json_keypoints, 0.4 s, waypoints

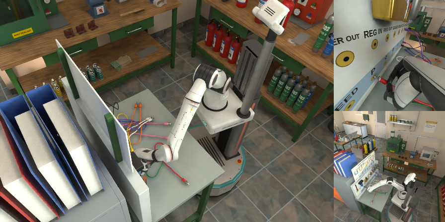R 706 255 53, 41 15 -90, 35 -93 1, 0, tips 24 55 154, 27 73 156, 9 64 89, -14 61 79, -31 59 72. Base. Camera 831 953 1409, -26 -58 -77, -92 39 1
{"arm": {"points": [657.1, 237.4, 160.8, 702.7, 264.3, 52.7, 709.8, 245.6, 52.9], "thumb": [24.3, 55.5, 153.6], "index": [27.1, 72.8, 156.4], "middle": [9.5, 64.3, 89.0], "ring": [-14.2, 61.1, 79.4], "little": [-31.2, 59.3, 72.1]}, "base": [0.0, 0.0, 0.000]}

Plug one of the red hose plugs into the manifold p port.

{"arm": {"points": [651.8, 235.2, 160.8, 697.4, 262.3, 52.7, 704.6, 243.4, 52.9], "thumb": [26.1, 69.1, 146.8], "index": [29.7, 60.0, 148.2], "middle": [9.4, 64.4, 89.0], "ring": [-14.4, 61.5, 79.0], "little": [-30.4, 58.9, 72.1]}, "base": [-0.3, 0.3, 0.000]}
